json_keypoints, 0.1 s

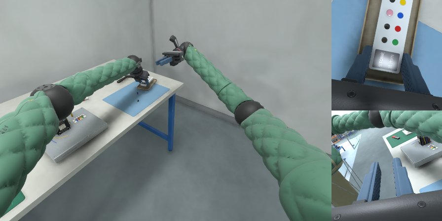R 903 -165 265, -54 84 -6, 83 52 -20, 20. L 1127 -93 40, 42 -29 -86, -57 -82 0, 44. Camera 152 -22 582, 76 -17 -63, -22 -97 0
{"right": {"points": [968.4, -265.4, 272.3, 886.8, -175.2, 268.7, 919.9, -154.4, 261.0]}, "left": {"points": [1076.4, -59.1, 143.7, 1108.3, -119.8, 40.1, 1144.7, -66.9, 40.3]}}

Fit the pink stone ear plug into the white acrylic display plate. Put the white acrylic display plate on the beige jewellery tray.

{"right": {"points": [968.5, -265.5, 272.3, 886.9, -175.3, 268.7, 920.0, -154.5, 260.9]}, "left": {"points": [1076.6, -59.9, 140.0, 1112.1, -115.6, 36.5, 1141.7, -72.6, 36.7]}}
